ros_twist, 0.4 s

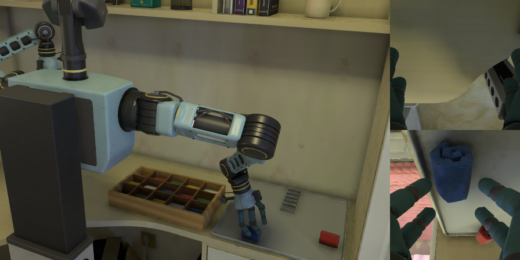R 289 -485 55, -1 -42 -91, 100 -3 0, 47, tips 19 -31 131, 19 32 131, -19 31 131, -19 -31 131. L 311 340 394, 0 0 -100, 0 -100 0, 112, tips 19 66 131, 19 -66 131, -19 -66 131, -19 66 131. Base. Camera -772 -703 808, 86 36 -37, 40 -92 3

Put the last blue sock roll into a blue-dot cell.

right_twist: {linear: {x: 0.000, y: 0.002, z: -0.002}, angular: {x: 0.00, y: 0.00, z: 0.00}}
right_gripper: {position: 0.038}
right_thumb: {thumb_x: 0.000, thumb_y: 0.008, thumb_z: 0.000}
right_index: {index_x: 0.000, index_y: -0.012, index_z: 0.000}
right_middle: {middle_x: 0.000, middle_y: -0.009, middle_z: 0.000}
right_ring: {ring_x: 0.000, ring_y: 0.013, ring_z: 0.000}
left_twist: {linear: {x: 0.000, y: 0.000, z: 0.000}, angular: {x: 0.00, y: 0.00, z: 0.00}}
left_gripper: {position: 0.112}
left_thumb: {thumb_x: 0.000, thumb_y: 0.000, thumb_z: 0.000}
left_index: {index_x: 0.000, index_y: 0.000, index_z: 0.000}
left_middle: {middle_x: 0.000, middle_y: 0.000, middle_z: 0.000}
left_ring: {ring_x: 0.000, ring_y: 0.000, ring_z: 0.000}
cmd_vel: {linear: {x: 0.000, y: 0.000}, angular: {z: 0.000}}
